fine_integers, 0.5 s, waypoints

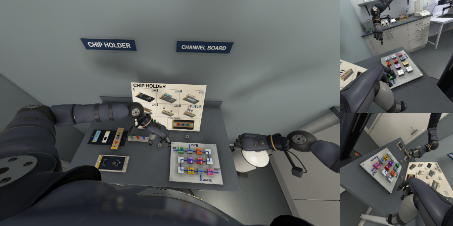R 387 -286 121, 25 4 -97, -15 99 1, 47, tips 15 4 124, 15 89 125, 7 44 74, -10 40 66, -22 39 59. L 312 104 122, -39 -7 -92, -16 99 -1, 47, tips 15 -4 124, 15 -89 125, 6 -44 74, -10 -40 66, -22 -39 59. Base. Head 12 54. Camera 121 15 698, 57 12 -81, 21 -98 0
38714,-28594,12127,-2184,28739,365,4684,1517,440,12413,1474,8879,12532,665,4367,7388,-991,4002,6578,-2165,3929,5912,31233,10433,12204,2172,-27306,566,4727,1510,-418,12397,1515,-8927,12521,649,-4364,7398,-985,-4030,6571,-2151,-3924,5921,0,0,0,2098,9509

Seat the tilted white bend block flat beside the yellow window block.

38716,-28614,12114,-2185,28740,361,4673,1512,452,12415,1477,8900,12531,665,4369,7399,-995,3992,6575,-2138,3928,5853,32597,12930,12098,2160,-27286,514,4724,1507,-432,12400,1519,-8949,12519,652,-4366,7411,-986,-4030,6581,-2119,-3925,5898,-1,2,0,2092,9489
